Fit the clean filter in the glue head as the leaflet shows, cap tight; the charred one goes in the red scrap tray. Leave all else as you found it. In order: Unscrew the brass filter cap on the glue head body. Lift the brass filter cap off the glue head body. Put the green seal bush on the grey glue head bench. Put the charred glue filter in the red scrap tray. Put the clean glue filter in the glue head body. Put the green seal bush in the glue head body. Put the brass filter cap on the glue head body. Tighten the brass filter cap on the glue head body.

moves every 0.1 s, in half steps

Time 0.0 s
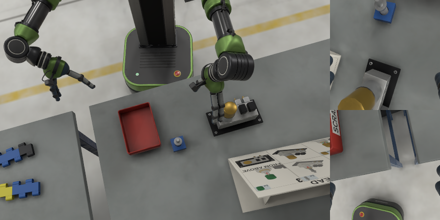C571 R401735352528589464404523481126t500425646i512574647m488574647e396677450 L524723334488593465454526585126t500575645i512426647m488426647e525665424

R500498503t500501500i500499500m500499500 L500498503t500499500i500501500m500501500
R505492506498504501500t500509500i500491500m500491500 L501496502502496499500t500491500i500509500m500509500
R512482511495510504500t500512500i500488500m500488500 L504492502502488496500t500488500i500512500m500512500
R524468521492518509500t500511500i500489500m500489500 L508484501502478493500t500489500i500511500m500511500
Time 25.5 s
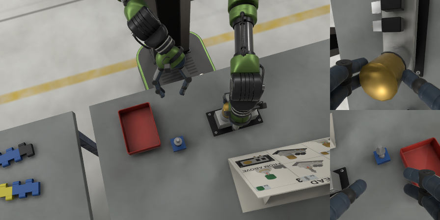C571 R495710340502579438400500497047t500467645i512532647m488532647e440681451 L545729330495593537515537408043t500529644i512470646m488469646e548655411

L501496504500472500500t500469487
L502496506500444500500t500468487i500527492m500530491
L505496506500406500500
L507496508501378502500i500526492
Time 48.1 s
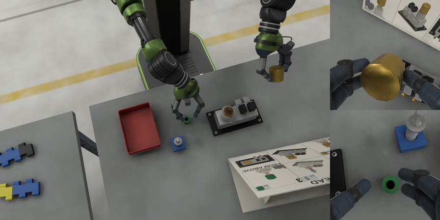C571 R510744332507585448401498484036t500473646i512525647m488527647e448682434 L581710357539579453423500436041t500530645i512472645m488472646e550682476

R561376497526506515500
R567376497529506518500
R571376496530506519500m500499500
R575378498531506518500
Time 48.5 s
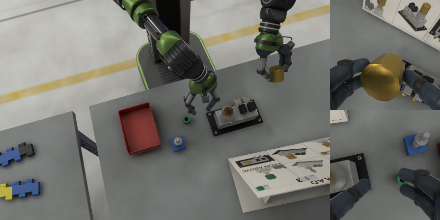C571 R521725331497592462401491486036t500473646i512525647m488526647e456680424 L581710356539579453423500436041t500530645i512472645m488472646e550682476

R581386498533508519500
R588404498537508521500
R592432496538508522500
R591486498538508522500
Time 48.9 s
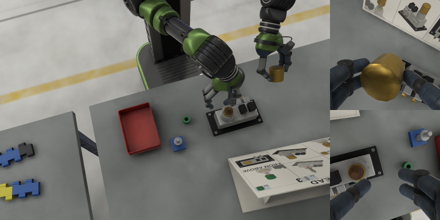C571 R535711331485597481402482487035t500473646i512525647m488526647e471673407 L581710357539579453423500436041t500530645i512472645m488472646e550682476

R582538497536506519500
R562572499526504515500
R541580501518504508500
R521572503
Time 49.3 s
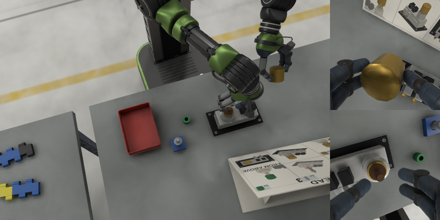C571 R545722331476597496404475487035t500473646i512525647m488526647e483664396 L581710357539579453423500436041t500530645i512472645m488472646e550682476

R508558503
R503536503502500499500
R500518503
hold
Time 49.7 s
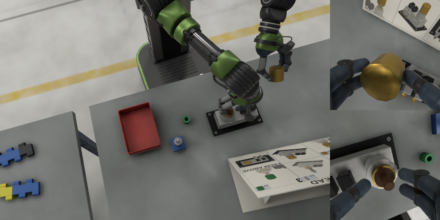C571 R546728331476597497404476487035t500473646i512525647m488526647e485662395 L581710357539579453423500436041t500530645i512472645m488472646e550682476

hold
hold
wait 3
R496496501
hold
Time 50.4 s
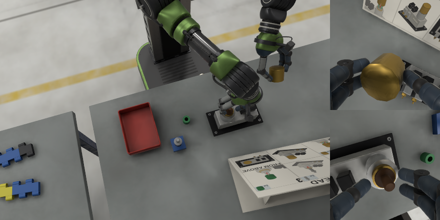C571 R546728331476597497404476487035t500473646i512525647m488526647e485662395 L581710357539579453423500436041t500530645i512472645m488472646e550682476

hold
hold
Rt500505500i500496500m500496500
Rt500503501i500497501m500497501
Rt500504501i500497501m500497501
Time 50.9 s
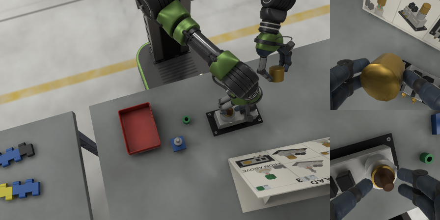C571 R546728331476597497404476487030t500476646i512523647m488523647e484662395 L581710357539579453423500436041t500530645i512472645m488472646e550682476

Rt500504501i500497501m500497501
Rt500505500i500497501m500496500
Rt500506500i500496501m500496500
Rt500507499i500496500m500495500
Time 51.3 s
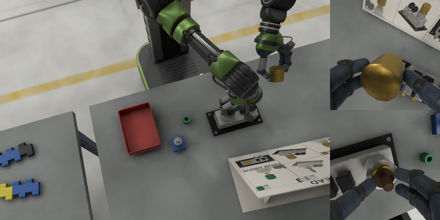C571 R546728331476597497404476487022t500481647i512520648m488520648e484662395 L581710357539579453423500436041t500530645i512472645m488472646e550682476

Rt500507499i500495499m500495500
Rt500507499i500494499m500495499
Rt500507499i500495499m500494499
Rt500505499i500495499m500494499
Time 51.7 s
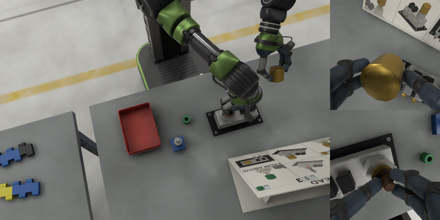C571 R546728331476597497404476487008t500489646i512514647m488514647e484662395 L581710357539579453423500436041t500530645i512472645m488472646e550682476

Rt500507498i500496499
Rt500508497i500496499m500494499
Rt500509496i500495499m500493498
R497490503t500510495m500493497
R497476503i500495499
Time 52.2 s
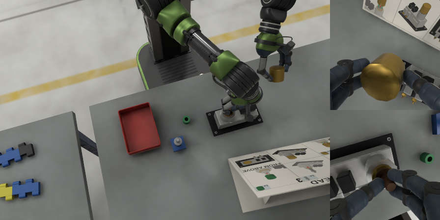C571 R546728331476597497404476487003t500491645i512512647m488511648e484662395 L581710357539579453423500436041t500530645i512472645m488472646e550682476

R497458503i500494498
R497442503i500493497m500493497
R498430501
R498422501
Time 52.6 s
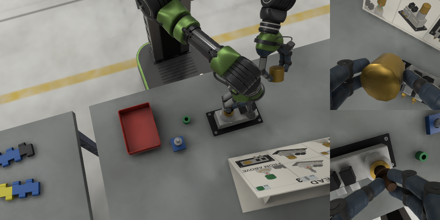C571 R546722331476597497404476487002t500492645i512512647m488511647e484662395 L581710357539579453423500436041t500530645i512472645m488472646e550682476

R477428501493498498500
R440446504485496495500
R402474509474494491500
R376500510467494486500
